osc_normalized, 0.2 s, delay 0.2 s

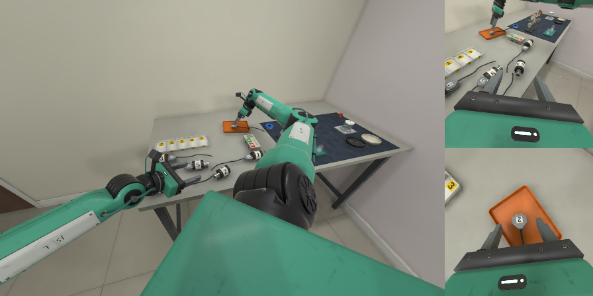R 385 -917 867, 49 2 -87, 5 -100 1, 75. L 347 -350 960, -27 -87 -42, -93 34 -11, 70. Camera 90 -81 1373, 33 -69 -65, -90 -43 0

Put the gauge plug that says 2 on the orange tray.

[-0.079, -0.002, 0.147, 0.000, 0.000, 0.000, -0.38, 0.000, 0.000, 0.000, 0.000, 0.000, 0.000, -0.27]
